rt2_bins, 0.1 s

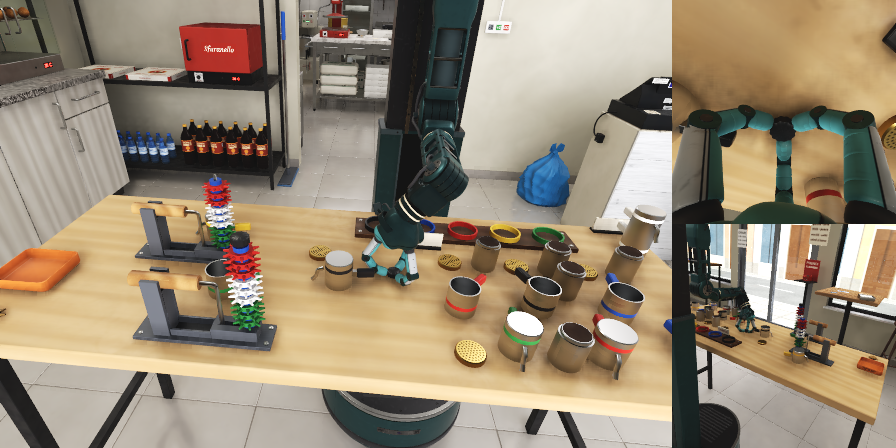R 331 -93 1, 0 0 -100, 6 100 0, 24, tips 0 -22 136, 16 10 136, -17 10 136. Base. Camera 1001 -203 521, -86 -2 -51, -4 100 3

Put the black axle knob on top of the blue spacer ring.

0 128 128 128 128 128 128 241 128 128 128 128 128 128 128 128 128 128 128 128
